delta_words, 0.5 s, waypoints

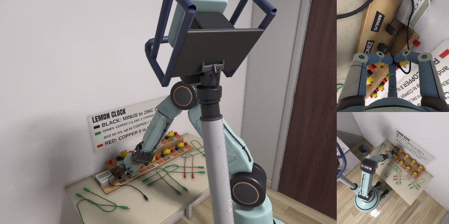R -250 627 906, -49 66 57, -43 -75 50, 7, tips 0 -9 129, 11 5 132, -11 5 132. Base. Camera 697, -1 34 94, 100 4 0

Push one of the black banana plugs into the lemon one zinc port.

R left 1 down 14 away 8 ccw 1 tipright 2 close 7t500501501i486497490m514496490
